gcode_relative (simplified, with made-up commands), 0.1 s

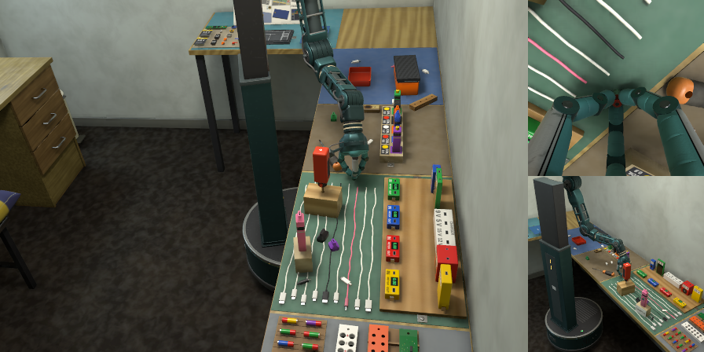R 165 -425 33, 1 0 -100, 9 100 0, 6, tips 0 -10 152, 11 6 152, -9 5 152. Base. Camera -112 -1834 1148, -1 79 -61, 99 -7 -10

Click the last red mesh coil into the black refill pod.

G91 G1 X3.2 Y4.8 Z10.1 A0.0 B0.0 C0.5 S0.0
